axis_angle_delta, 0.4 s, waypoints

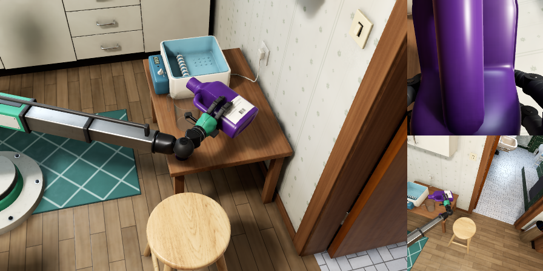R 1047 -263 204, 77 64 -1, 12 -13 98, 83, tips 18 -56 146, 18 43 148, -18 42 146, -18 -56 146. Camera 668 -1299 1274, 19 64 -74, 97 -24 4

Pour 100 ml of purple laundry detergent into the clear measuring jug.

position: -0.1 0.0 0.5; rotation: 0.05 -0.99 0.17 1.3; gripper: 6.8; thumb: 0.0 4.0 -0.5; index: 0.0 -3.6 -0.9; middle: 0.0 -4.0 -1.1; ring: 0.0 4.9 -0.8
